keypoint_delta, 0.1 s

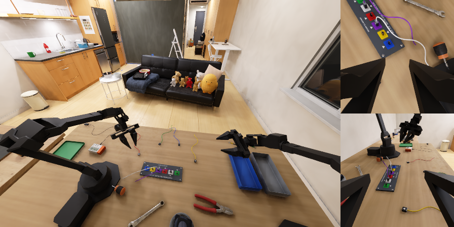R 259 486 356, -99 15 -2, -2 -2 100, 66. L -211 534 384, 37 79 -50, -69 -13 -71, 29. Camera 681, 0 62 78, 100 0 0

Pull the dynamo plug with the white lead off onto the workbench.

R500500500 L543504486465508501479505485
